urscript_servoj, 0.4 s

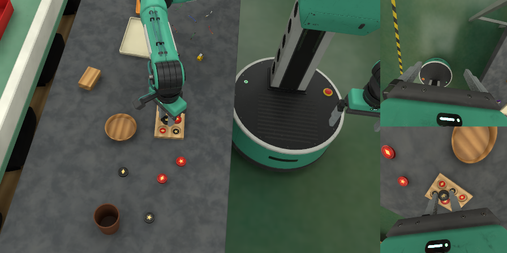R joints 67 72 -59 92 83 -98 58, 563 -538 59, 1 0 -100, -65 -76 -1, 29. L joints 90 7 -64 79 84 -115 71, 602 -34 213, 0 0 -100, 0 -100 0, 110. Torso joints 519. Camera 1225 -472 1129, -51 0 -86, -10 99 7
servoj([1.1740, 1.2603, -1.0363, 1.6024, 1.4515, -1.7164, 1.0109]) # right
rq_move(188) # right
servoj([1.5691, 0.1164, -1.1173, 1.3752, 1.4733, -2.0143, 1.2368]) # left
rq_move(0) # left
set_torso([0.519])

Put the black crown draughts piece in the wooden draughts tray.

servoj([1.1089, 1.3335, -1.0426, 1.6527, 1.4724, -1.6489, 0.9970]) # right
rq_move(206) # right
servoj([1.5690, 0.1165, -1.1177, 1.3744, 1.4727, -2.0138, 1.2356]) # left
